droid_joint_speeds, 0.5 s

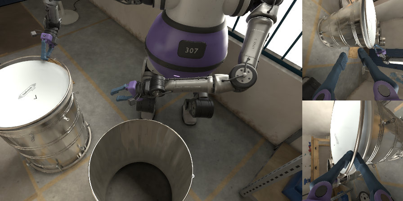R joints -38 90 -80 68 93 86 114, 85 -743 583, 86 -8 -50, -50 5 -87, 0. L joints 58 -11 -102 74 70 -17 80, 310 -312 604, -8 -86 -50, -4 -50 87, 30. Torso joints 26. Camera 863 -157 1305, -61 0 -79, -7 100 6

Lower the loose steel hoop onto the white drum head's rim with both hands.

[0.01, 0.02, 0.01, 0.02, 0.00, -0.01, 0.00, 0.88, 0.00, 0.00, 0.00, 0.00, 0.00, 0.00, 0.00, 0.70, 0.000]
